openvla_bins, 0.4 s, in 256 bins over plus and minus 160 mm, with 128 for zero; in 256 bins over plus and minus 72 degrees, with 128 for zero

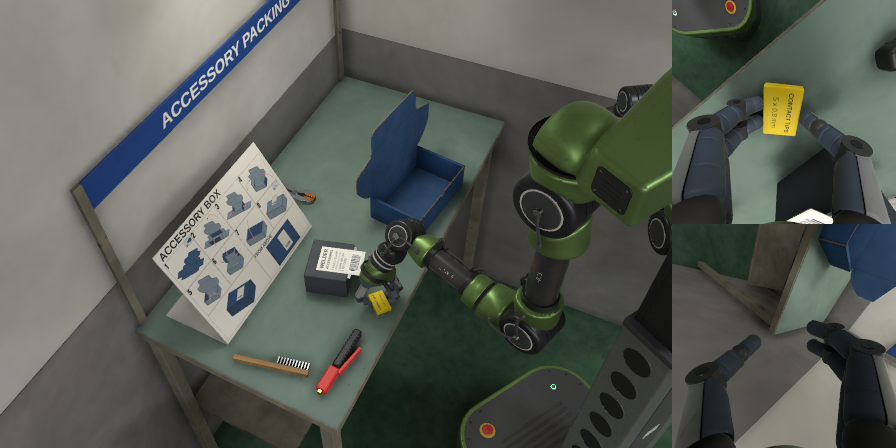R 646 -249 1843, -62 13 77, -76 -32 -56, 51, tips 0 -35 146, 12 33 147, -12 33 147. L 106 191 1698, 5 65 76, -93 32 -20, 37, tips 0 25 146, 12 -30 147, -12 -30 147. Base. Camera 2259, -5 -65 -76

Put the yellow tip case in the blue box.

128 128 128 128 128 128 102 128 128 128 128 128 128 128 128 128 127 127 127 128 128 128 40 128 110 120 128 142 123 128 140 123 128 128 128
